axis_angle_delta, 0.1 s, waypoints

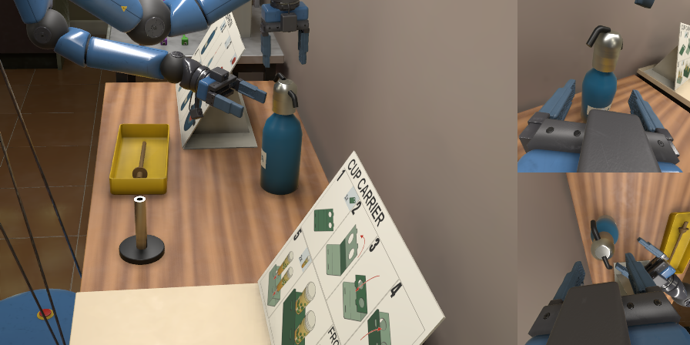R 671 -126 330, 6 1 -100, -100 8 -6, 72. L 613 -62 199, 66 -73 -18, -74 -67 0, 94. Base. Camera 154 -1592 894, 27 83 -48, 96 -28 4

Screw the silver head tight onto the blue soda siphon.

done
